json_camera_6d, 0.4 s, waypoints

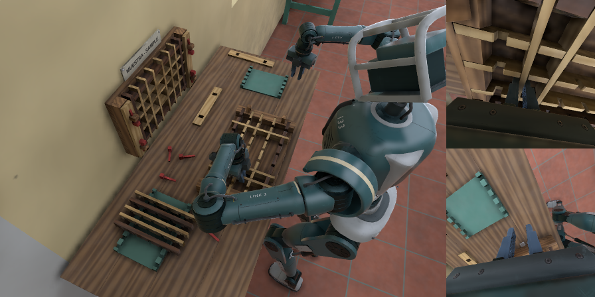R 322 -323 1307, -1 58 81, 79 50 -35, 22. L 74 113 1141, 23 65 73, 38 -75 54, 9. Base. Camera 1039, 1 -59 -81
{"right": {"position": [0.322, -0.323, 1.307], "rotation": [0.616, -0.636, 0.464, 0.787, 0.505, -0.354], "gripper": 0.022}, "left": {"position": [0.074, 0.113, 1.141], "rotation": [-0.897, -0.155, 0.414, 0.381, -0.748, 0.544], "gripper": 0.009}, "base": [0.000, 0.000, 0.000]}

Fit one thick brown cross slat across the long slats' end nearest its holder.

{"right": {"position": [0.322, -0.323, 1.307], "rotation": [0.616, -0.636, 0.464, 0.787, 0.504, -0.354], "gripper": 0.022}, "left": {"position": [0.074, 0.113, 1.142], "rotation": [-0.897, -0.156, 0.414, 0.381, -0.748, 0.543], "gripper": 0.024}, "base": [0.000, 0.000, 0.000]}
